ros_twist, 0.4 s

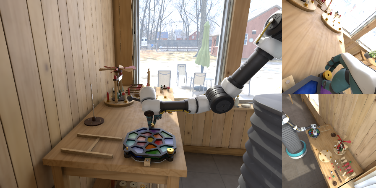R 401 -494 51, 0 0 -100, -48 -87 0, 30, tips 16 24 124, 25 69 125, 6 70 125, -10 42 57, -22 41 52. Base. Camera 578 369 489, -13 -95 -29, -99 14 0

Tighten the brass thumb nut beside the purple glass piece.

twist: {linear: {x: -0.001, y: 0.000, z: 0.001}, angular: {x: 0.01, y: -0.02, z: 2.06}}
gripper: {position: 0.033}
thumb: {thumb_x: 0.000, thumb_y: 0.000, thumb_z: 0.000}
index: {index_x: 0.000, index_y: 0.000, index_z: 0.000}
middle: {middle_x: 0.000, middle_y: 0.000, middle_z: 0.000}
ring: {ring_x: 0.000, ring_y: 0.002, ring_z: 0.015}
little: {little_x: 0.001, little_y: -0.002, little_z: 0.011}
cmd_vel: {linear: {x: 0.000, y: 0.000}, angular: {z: 0.000}}
